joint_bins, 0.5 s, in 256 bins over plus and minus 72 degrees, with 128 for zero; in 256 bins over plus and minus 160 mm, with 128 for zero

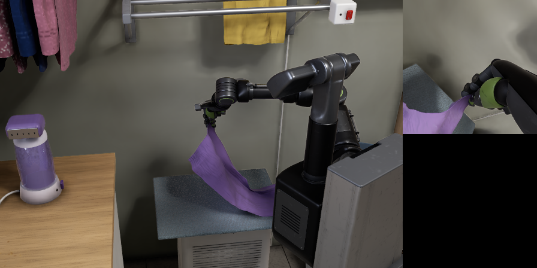R joints 124 36 70 93 -103 -80 78, 578 -86 344, 6 -2 -100, 93 -37 7, 0, tips 5 49 109, 24 48 108, 9 57 117, -12 48 55, -26 46 51. Torso joints 571. Camera -578 814 1149, 70 -52 -50, -60 -80 -1

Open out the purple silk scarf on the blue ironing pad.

129 128 127 128 129 128 128 0 128 128 128 128 128 128 128 128 128 128 128 128 128 128 128 101
